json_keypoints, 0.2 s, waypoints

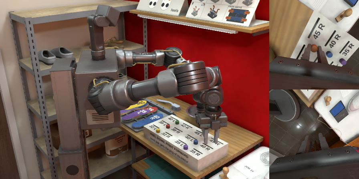R 504 -280 1025, 0 0 -100, 100 0 0, 32. L 594 56 858, 13 -12 -99, -66 -75 0, 22. Base. Camera 121 -1336 1722, 6 92 -39, 100 -8 -4
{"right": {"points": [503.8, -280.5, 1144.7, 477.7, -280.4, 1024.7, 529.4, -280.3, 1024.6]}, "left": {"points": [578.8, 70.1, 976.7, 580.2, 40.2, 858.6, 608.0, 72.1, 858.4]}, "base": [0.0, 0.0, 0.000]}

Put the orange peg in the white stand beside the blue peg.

{"right": {"points": [503.8, -280.4, 1144.7, 477.7, -280.4, 1024.7, 529.4, -280.3, 1024.6]}, "left": {"points": [578.4, 70.8, 973.5, 582.4, 44.0, 855.4, 605.0, 69.9, 855.2]}, "base": [0.0, 0.1, 0.000]}
